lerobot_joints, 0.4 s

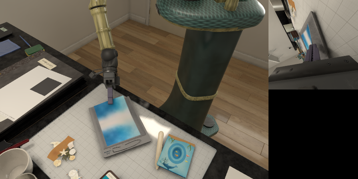R joints 14 95 30 102 -80 -28 66, 441 282 937, 6 85 -52, -3 -52 -85, 2. Torso joints 975. Camera 414 884 1619, -9 -70 -71, -99 13 1
{"j1.pos": 13.6, "j2.pos": 94.6, "j3.pos": 30.2, "j4.pos": 101.8, "j5.pos": -80.0, "j6.pos": -27.7, "j7.pos": 66.5, "grip.pos": 2, "t1.pos": 974.7}

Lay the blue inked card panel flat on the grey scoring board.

{"j1.pos": 13.6, "j2.pos": 94.6, "j3.pos": 30.2, "j4.pos": 101.8, "j5.pos": -80.2, "j6.pos": -27.7, "j7.pos": 66.6, "grip.pos": 8, "t1.pos": 974.7}
